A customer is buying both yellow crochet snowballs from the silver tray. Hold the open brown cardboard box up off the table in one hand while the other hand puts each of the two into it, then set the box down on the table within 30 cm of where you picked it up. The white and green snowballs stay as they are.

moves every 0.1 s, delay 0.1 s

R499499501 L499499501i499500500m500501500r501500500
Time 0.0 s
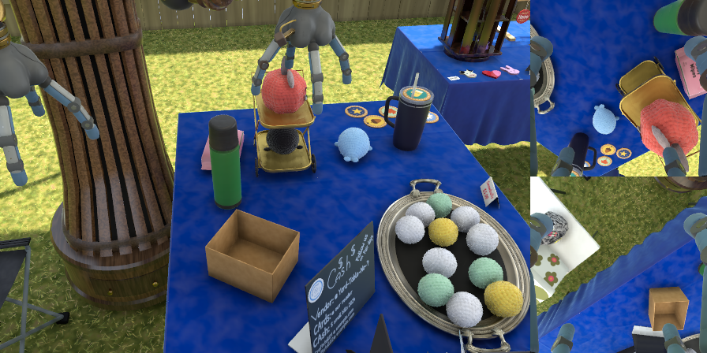C539 R387617421500600500597500524195t500390679i609500679m500609679r391500679e293554468 L516624488500600500403500476195t500610679i610500679m500390679r390500679e438588550

L501498499t500494500i494500500m500506500r506500500
L504497496t500488500i488500500m500512500r512500500
R498499501 L510496491t500489500i489500500m500511500r511500500
L517495486500499500500t500491500i489500500m500511500r511500500
L526495482499496499500t500494500i489500500m500511500r511500500
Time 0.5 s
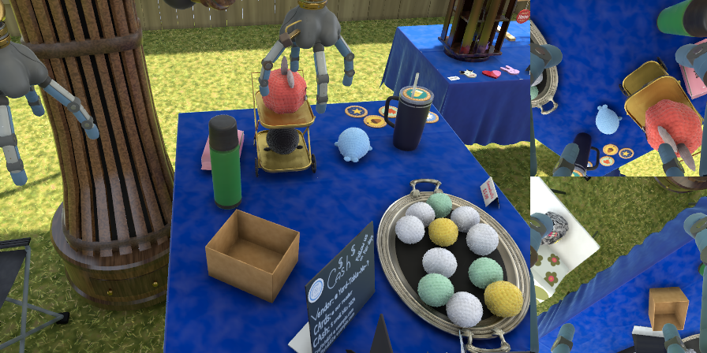C539 R387617421500600500597500524195t500390679i609500679m500609679r391500679e293553468 L521623484500600500403500476173t500597679i596500679m500404679r404500679e442586545

L535498481499492499500t500495500i489500500m500511500r511500500
L542501483498488499500t500494500i489500500m500511500r511500500
L545503487497485498500t500493500i489500500m500511500r511500500
L545504490497484497500t500492500i489500500m500511500r511500500
L545504491497483497500t500492500i489500500m500511500r511500500
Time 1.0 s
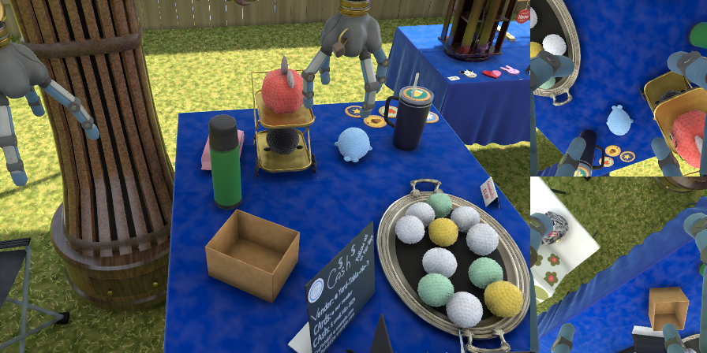C539 R387617421500600500597500524195t500390679i609500679m500609679r391500679e293554468 L544625475501600498411500454145t500586679i578500679m500422679r422500679e456575533

L545504490497483497500t500491500i488500500m500512500r512500500
L545505490497484497500t500491500i488500500m500512500r512500500
L541505491498486497500t500491500i488500500m500512500r512500500
L533503493498488497500t500491500i495500500m500505500r505500500
L523501495498491498500t500489500i495500500m500505500r505500500
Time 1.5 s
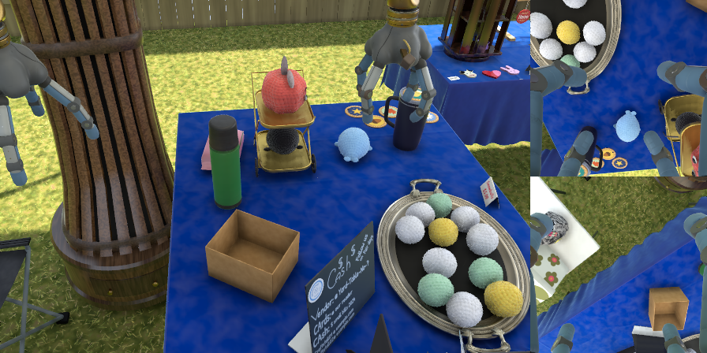C539 R387617421500600500597500524195t500390679i609500679m500609679r391500679e293554468 L565628470504600496426500433116t500573679i563500679m500437679r437500679e470562526

L514500497498494498500t500488500
L507499499499496498500t500497500i492500499m500508499r508500499
Lt500488497i479500495m500521495r521500495
Lt500496499i497500499m500503499r503500499
Lt500499500i507500501m500493501r493500501
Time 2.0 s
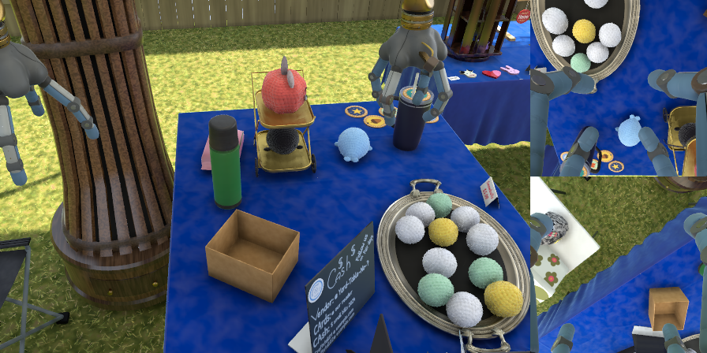C539 R387617421500600500597500524195t500390679i609500679m500609679r391500679e293554468 L571629469506600495432500427086t500558678i549500677m500451677r452500677e475556524

hold
hold
hold
L497497502
hold
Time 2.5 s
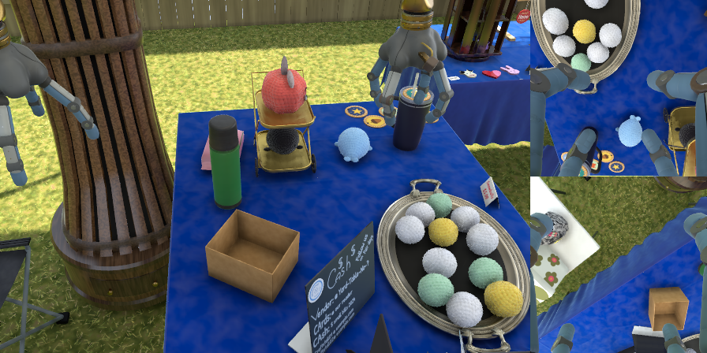C539 R387617421500600500597500524195t500390679i609500679m500609679r391500679e293554468 L571629469507600494431500427099t500560679i559500679m500441679r441500679e475556524

hold
hold
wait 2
Re503501498 Le504499499
hold
Re503503497 L498498502e503503498
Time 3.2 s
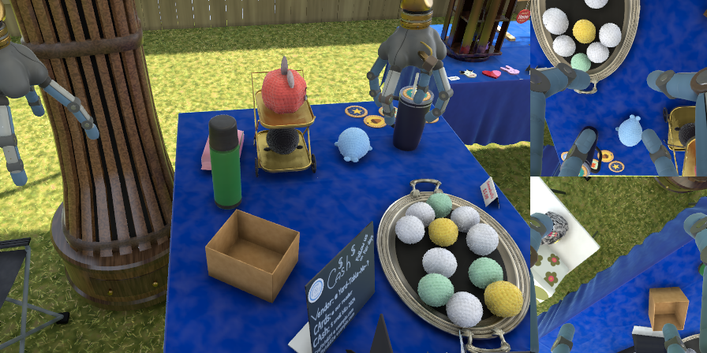C539 R387617421500600500597500524195t500390679i609500679m500609679r391500679e293554468 L571629469507600494431501427099t500560679i559500679m500441679r441500679e475558525

Re503504496 Le503504497
Re503506496 Le503506496
Re503506495 Le503506496
R499498501e503506495 Le503507496
Re503507495 Le504508496
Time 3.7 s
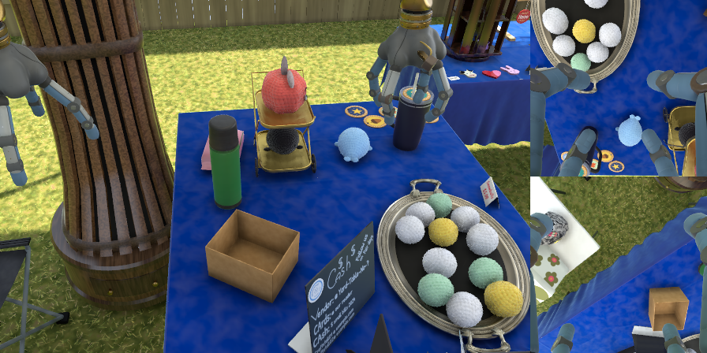C539 R387617421500600500597500523195t500390679i609500679m500609679r391500679e292557466 L571628469507600494431500427099t500560679i559500679m500441679r441500679e475562524

Re503508495 Le504509496
Re503509494 Le504510496
Re503510494 L499497501e504511496
Re503510494 Le504511495
Re504510494 Le504511495
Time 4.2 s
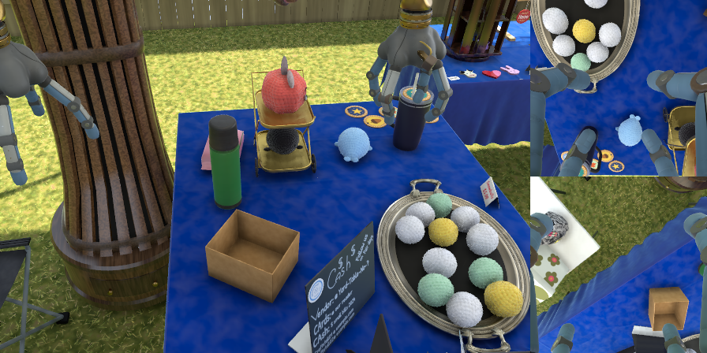C539 R387617421500600500597500524195t500390679i609500679m500609679r391500679e292563464 L571628469507600494431501427099t500560679i559500679m500441679r441500679e475570523

Re504510494 Le505511495
Re504511494 Le505511495
Re504511494 Le505511495
Re504510494 Le505511495
Re504510494 Le505511495
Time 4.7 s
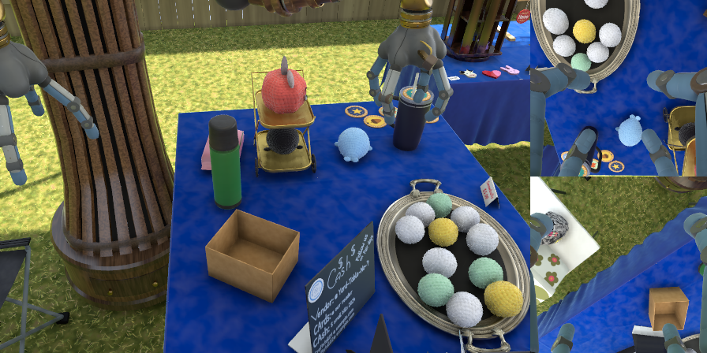C539 R387617421500600500597500524195t500390679i609500679m500609679r391500679e293571461 L571628469507600494431500427099t500560679i559500679m500441679r441500679e476580521

Re504510494 Le505511495
Re504510494 Le505511495
Re504510494 Le505510495
Re505510494 Le505510495
Re505510494 Le505510495
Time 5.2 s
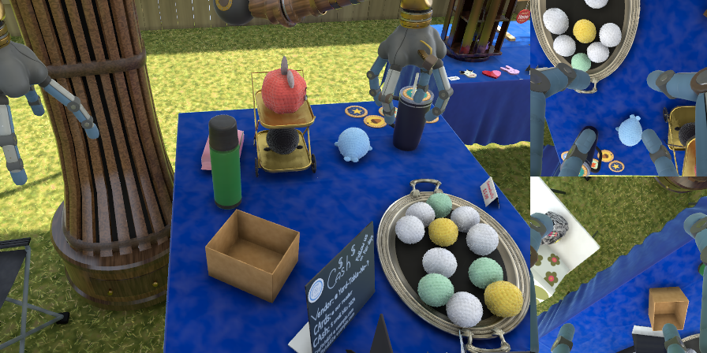C539 R387617421500600500597500524195t500390679i609500679m500609679r391500679e294577458 L571628469507600494431500427099t500560679i559500679m500441679r441500679e477588519

Re505509494 Le505510495
Re504509494 Le505509495
Re505509494 Le505509495
Re505509494 Le505509495
Re505509494 Le506509495
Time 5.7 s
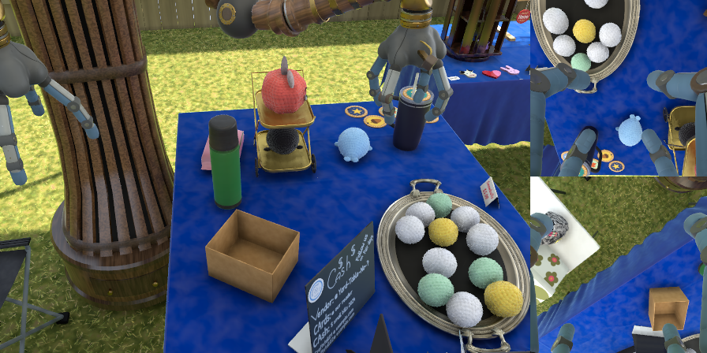C539 R387617421500600500597500524195t500390679i609500679m500609679r391500679e295583455 L571628469507600494431500427099t500560679i559500679m500441679r441500679e479595517

Re504508494 Le506509495
Re503505493 L498499501e506509495
Re501503492 Le505508494
Re501502492 Le503507491
Re501502493 Le498503486
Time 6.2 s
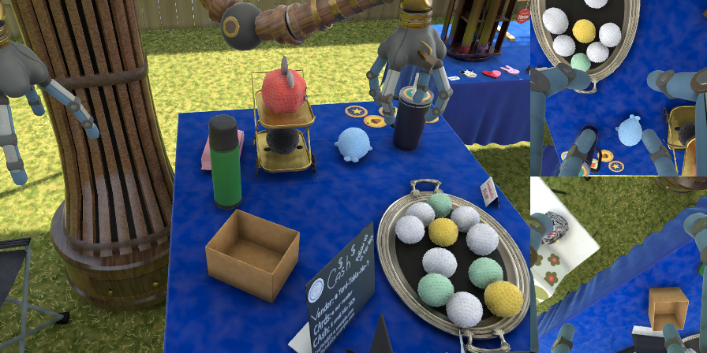C539 R387617421500600500597500524195t500390679i609500679m500609679r391500679e295586453 L571628469507600494432500427099t500560679i559500679m500441679r441500679e481600516

Re501501495 Le496499483
Re501501496 Le496498485
Re501501496 L499499501500500500500e497498488
R499500501e502501497 L499499501e498498490
Re502501497 Le498499492
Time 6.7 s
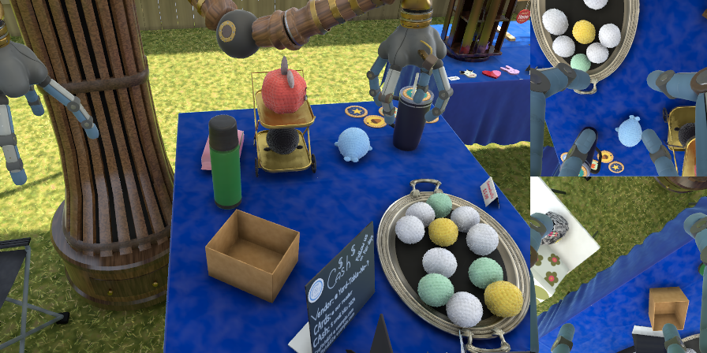C539 R387617421500600500597500524195t500390679i609500679m500609679r391500679e295587450 L571628469506600494431500427099t500560679i559500679m500441679r441500679e479602509

hold
R498500501e501500499 Le500498496
hold
L498500501
hold
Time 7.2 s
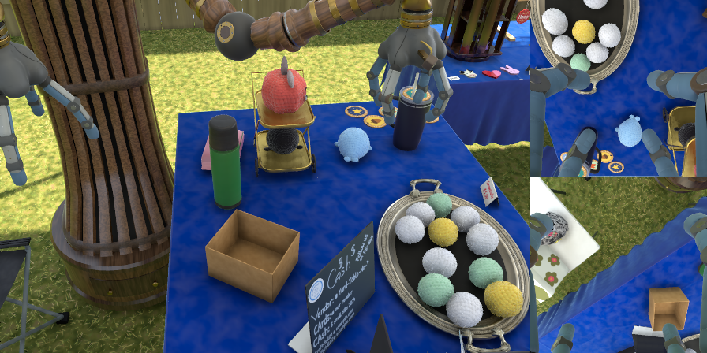C539 R387617421500600500597500524195t500390679i609500679m500609679r391500679e294587449 L571628469506600494431500427099t500560679i559500679m500441679r441500679e478602506

hold
hold
Le498495494
L499498501e493489487
Le491485484
Le489483483
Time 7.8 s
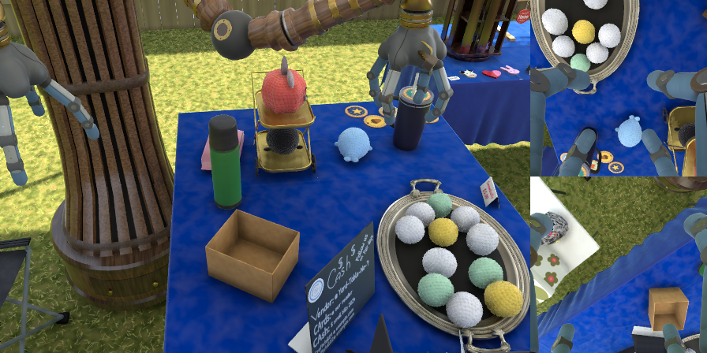C539 R387617421500600500597500524195t500390679i609500679m500609679r391500679e294587449 L571628469506600494431500427099t500560679i559500679m500441679r441500679e475599502

Le488481482
L498499501e489480483
Le490479485
Le491478486
Le491476486
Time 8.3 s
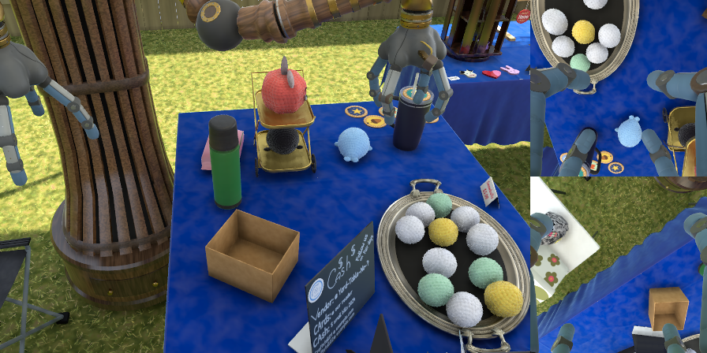C539 R387617421500600500597500524195t500390679i609500679m500609679r391500679e294587449 L571628469506600493431499427099t500560679i559500679m500441679r441500679e470591494

Le492475487
Le493473488
Le495474490
Le495473491
Le496471492
